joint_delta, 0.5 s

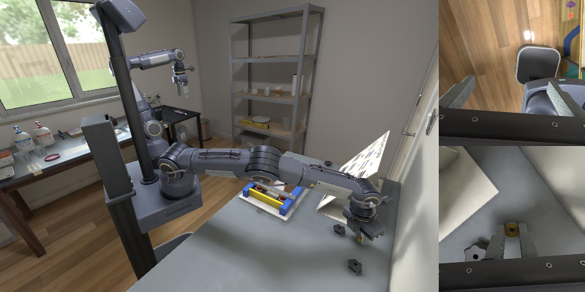R joints 55 62 26 37 -33 57 -22, 526 -677 28, 25 -7 -97, -29 -96 0, 20. L joints 8 -10 8 93 -19 97 -2, 311 318 415, 0 0 -100, 0 -100 0, 110. Torso joints 574. Base. Camera -112 -847 653, 44 78 -44, 85 -52 -6

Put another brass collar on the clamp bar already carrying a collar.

R505338520679495507581481 L500500500502500498500500 T501 B500500500
